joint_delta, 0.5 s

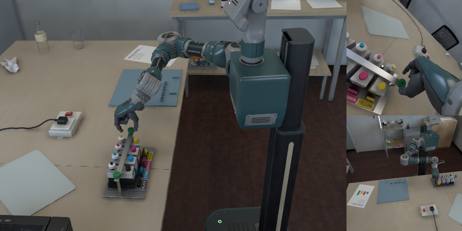R joints 82 43 -90 122 46 -87 87, 507 -77 859, -1 -1 -100, 99 -13 -1, 26, tips 7 15 124, 15 69 125, 6 43 75, -10 40 66, -21 39 60. Torso joints 601. Base. Camera 310 1152 1768, 1 -82 -57, -100 2 -5

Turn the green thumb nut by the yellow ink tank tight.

R494495497555487461549489t509510500i500500500m500500500r500500500l500500500 B500500501
